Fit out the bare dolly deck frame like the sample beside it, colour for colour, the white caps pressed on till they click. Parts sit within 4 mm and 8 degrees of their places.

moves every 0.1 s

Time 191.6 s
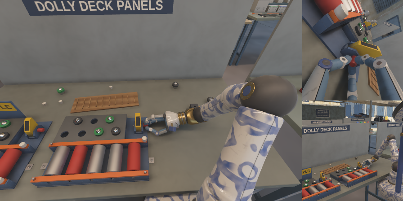C544 R494636352403525495483451585011t500489645i510508644m486507647e562554309

R496501500t500513493i483489490m522491487
R497501500t500500499i499500500m501500500
Rt500499500i500501500m499500500
R497500500500500499500t500499500i501501500m499501500
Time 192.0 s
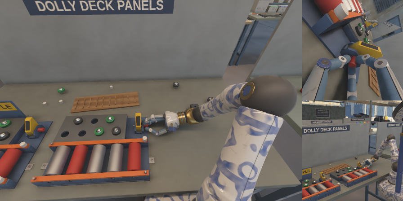C544 R494636352404526494482451585015t500486646i512510645m484507648e562554309

Rt500499499i501500499m499501499
R500500501t500498499i501501499m499502499
Rt500494500i506502501m496504499
R502500500t500493501i508503502m497503500
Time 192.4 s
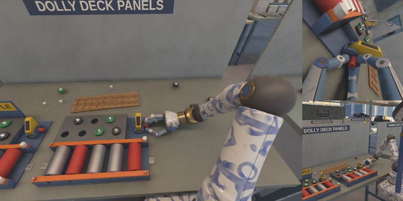C544 R494636352404526495482451585022t500482646i515511645m481510646e562553309

R509498500500500498500t500495501i506501502m498502500
R518495501500500496500
R523489501500500493500i500499500
R523486501501500490500m501500500
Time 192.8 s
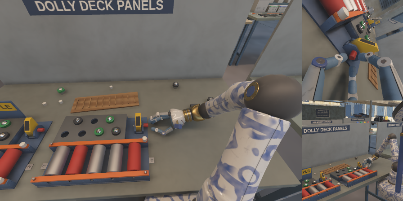C544 R501634352405532495479452585029t500478646i519511646m480511647e561550305

R514490500
R505497500500500498500
R501500501
hold
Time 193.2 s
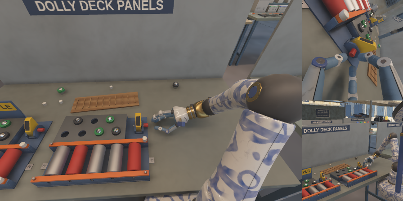C544 R504631353408538495476453585028t500478646i519511646m481511647e559548301

R501500501500500499500t500497500i503502500m497502500
R508498505499500497500t500491500i508504500m492505500
R517495510498501493500t500489500i510506500m490506500
R532493518496502486500
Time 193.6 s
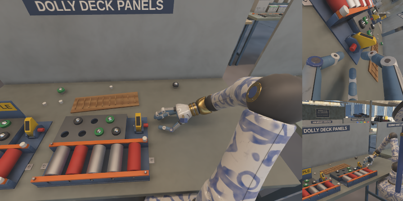C544 R510630356411545495474457586046t500469646i527515646m473515647e558547301

R544491526495503480500t500496500
R551490530495504477500
R553491532495505476500
R553492532495506475500
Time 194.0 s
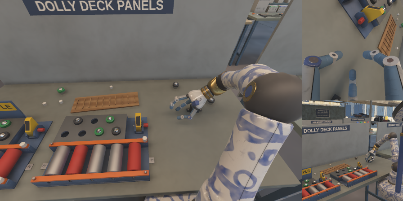C544 R533627369431572496468474591052t500466646i529517646m471517647e557546301

R553493532495506475500
R553494531496507475500
R553496532497507475500
R553498532498507475500
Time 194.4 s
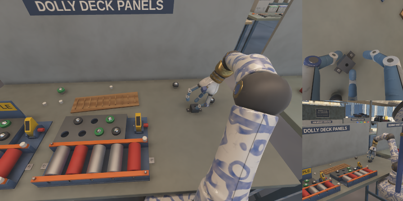C544 R557625383461592497471491595052t500466646i529517646m471517647e557551308

R553501532499507475500
R552503531499508476500
R549504529500508477500
R537506523501505482500
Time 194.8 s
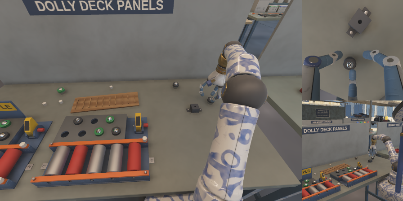C544 R579626395492600498480500598052t500466646i529517646m471517647e557560319

R523507514501503488500
R511508507
R504508502
R501506500500500499500
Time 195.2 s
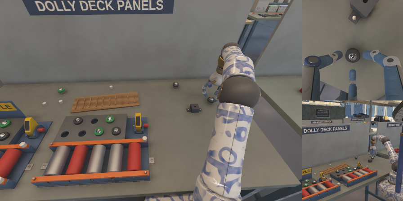C544 R584629398500600499482501598052t500466646i529517646m471517647e557563323

hold
R499500500
hold
hold
hold
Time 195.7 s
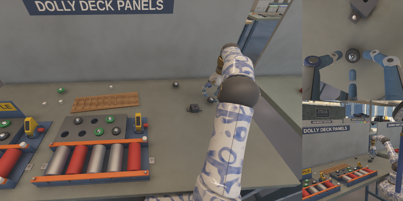C544 R584629398500600499482501598052t500466646i529517646m471517647e556563323

R500507500501500500500t500505500i497498500m504497500
R499513500
R499513501t500505500i497498500m504497500
R500511500t500505500i497498500m505498500
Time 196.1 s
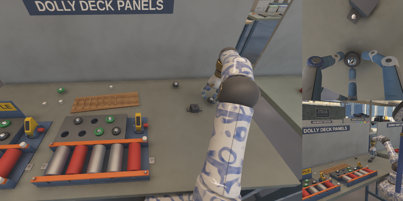C544 R583634398500600500482501598042t500472646i526515646m475514647e556563323

R500508500t500504500i497498500m505498500
R500504500t500499500i497498501m505498500
Ri497498501m500500499
Rt500501500i499500500m501499500
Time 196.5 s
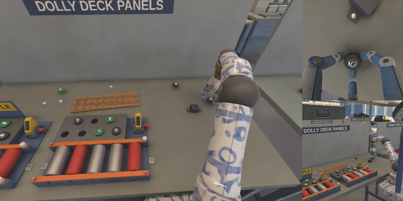C544 R583636398500600500482501598038t500472647i524514647m478513647e556563323

Rt500507498i493497497m508495497
Rt500512496i488493494m514492494
Rt500514495i485491493m516490492
Ri485491493m516491492
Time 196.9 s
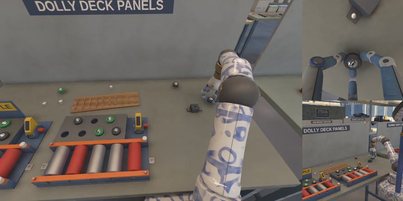C544 R583636398500600500482501598034t500475646i523513646m479512646e556563323

hold
Rt500513495i484491493m516490492
hold
R500498499t500514494i483490492m517489491
hold
Rm518489491
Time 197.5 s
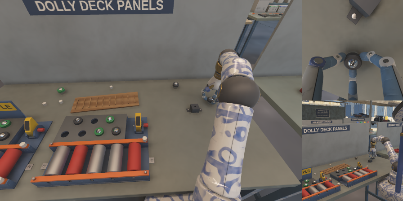C544 R583636398500600500482500598034t500475646i522513646m480512646e556563323

Rt500515494i482489491
hold
R500495500i481489491m519488490
R500488500t500516493i481489490
R495482499m520488489
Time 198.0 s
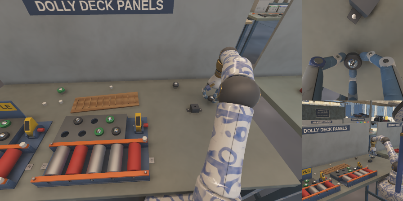C544 R583633398500600500482500598034t500475646i522513646m480512646e556563323

R487479496500498500500i480488490
R473479491500496500500t500517493
R457480484500495500500
R446480480500494500500
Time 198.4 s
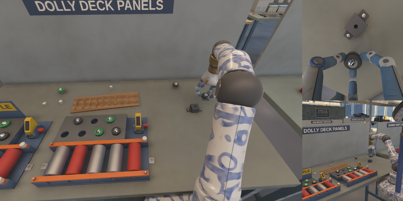C544 R569624393500600500476500597033t500475646i522513646m480512646e550555316

R442481479500493500500
R442482479500493500500
R441483479499492501500
R441484479499492501500
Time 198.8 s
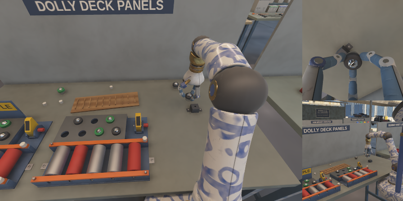C544 R543617384500600500465500594033t500475646i522513646m480512646e540546305

R441486480499493500500
R442487480500493500500
R441487480500493501500
R441488479499493501500
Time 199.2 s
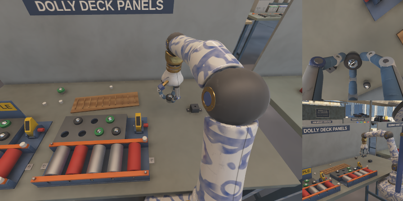C544 R521612376501600501457500590033t500475646i522513646m480512646e534541296

R442490479499492501500
R442492480500492501500
R442493479500493500500
R442495479499493500500
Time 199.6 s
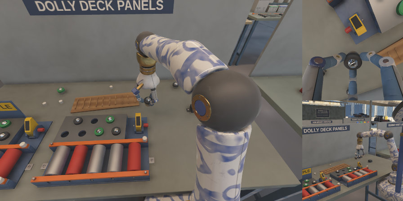C544 R496608366501600501447500585033t500475646i522513646m480512646e528540292

R442497479499493501500
R441499480500493501500
R441501479500492501500
R442504479500492501500
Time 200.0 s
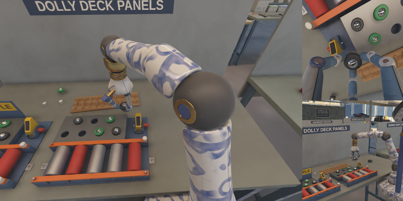C544 R470608357501600500438500578033t500475646i522513646m480512646e521542294

R442507479500493501500
R442509480500493501500
R442510480500493501500
R442512479500493501500
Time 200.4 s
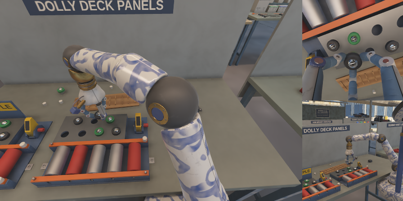C544 R442613347500600500429500570033t500475646i522513646m480513646e509547299

R443513479500493501500
R453515483500494500500
R467517488500496501500
R482515494500497501500
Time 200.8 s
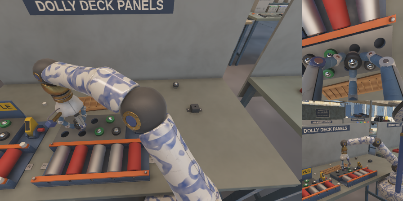C544 R424620340500600500424500565033t500475646i522513646m480513646e496556302

R494509498
R499504500
R501501500
hold
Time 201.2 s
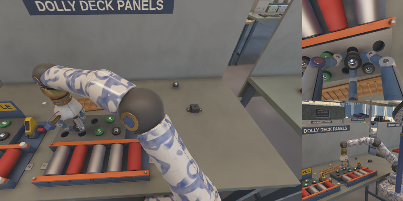C544 R423622340500600500423500564033t500475646i522513646m480513646e494557302

hold
R501506499
R501512498
R501513498
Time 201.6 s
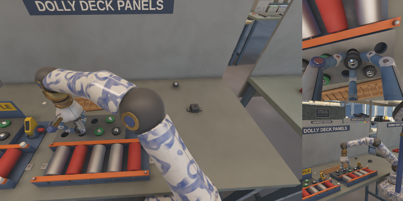C544 R423624339500600500423500564033t500475646i522513646m480513646e495557302

R501511499
R501509500
R500507500
hold
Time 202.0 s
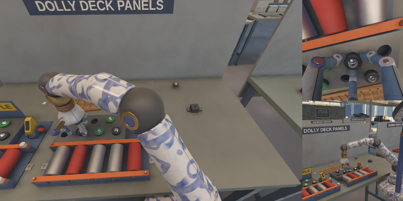C544 R423629339500600500423500564033t500475646i522513646m480513646e495557303

hold
hold
R500501500t500509496i490494496m511493495
R500501500500500499500t500501500i499500500m501500500
Rt500499500i501500500m499500500
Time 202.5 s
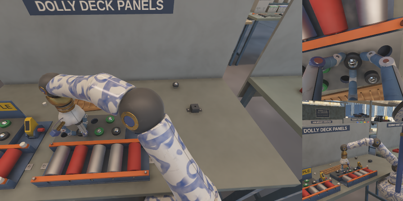C544 R423630339500600500423500564034t500475646i523513646m480513646e494557303

Rt500499500i501501500m499501500
Rt500498499i501501499m499501499
Rt500498500i502501500m498501500
Rt500492500i507504500m492504500
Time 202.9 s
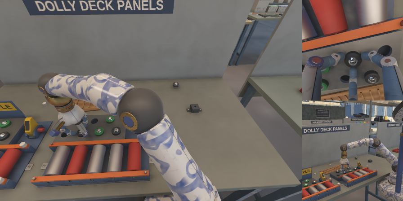C544 R423629339501600500423501564041t500472646i526515646m477514646e494557303

Ri506503500m492504500
Rt500494500i504502500m493503500
hold
R501497500t500503500i497498500m503498500
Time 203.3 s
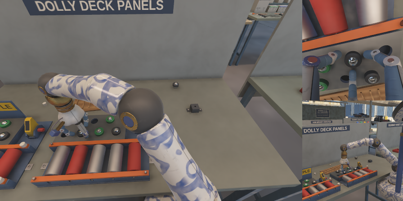C544 R423629339501600500423501564055t500464646i531518646m469518646e494557303

R501487500t500510500i493496500m509495500
R502478501500501500500t500511500i490494500m510494500
R507477506501504500500t500511500i490494500m510494500
R517481513502508500500t500511500i490494500m510494500
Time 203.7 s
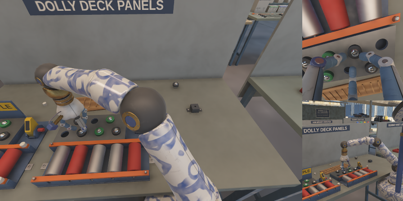C544 R425621341501600501426500567029t500478646i520512647m481511646e495556302

R532485524503515500500t500501500i499499500m501499500
R543489532504521501500t500509497i489493495m511493495
R549492536504523501500t500503500i498499500m502499500
R550494537505524501500t500503501i498499501m502499501
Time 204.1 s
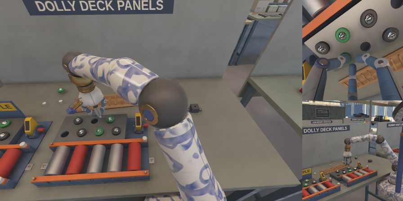C544 R441617353500600505446495584013t500485645i513507644m488507644e505550301

R550497537505524501500t500500501i500500501m500500501
R550498537505524501500t500513494i484491491m516491491
R550500537505524502500t500501500i499499500m500500501
R550500537505524502500t500505498i494497497m505497497
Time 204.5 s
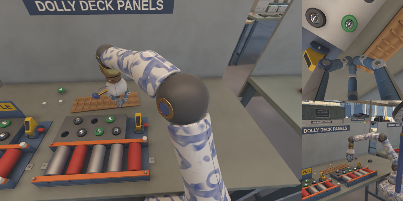C544 R465616372500599513485487598004t500489645i509505644m492505644e514546300

R551501537505523503500t500494503i506504504m494504504
R550503537505523503500
R550503537505524503500i505503503
R550503537505524504500
